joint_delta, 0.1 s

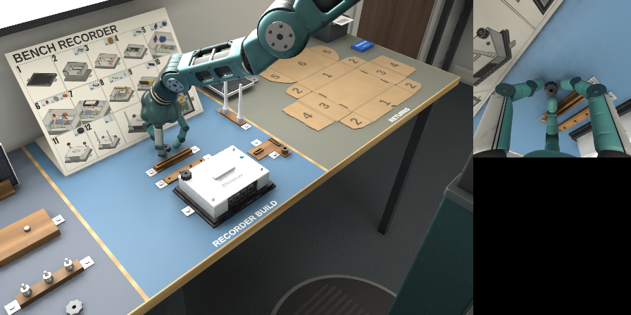R joints -27 36 30 -18 -28 -154, 551 221 816, 0 0 -100, -97 -24 0, 34, tips 0 -25 152, 22 13 152, -22 12 152. Torso joints 809. Base. Camera -182 643 1486, 56 -51 -65, -67 -74 1

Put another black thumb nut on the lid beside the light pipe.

R500500500500500500493t500504500i496498500m504498500 B500500500
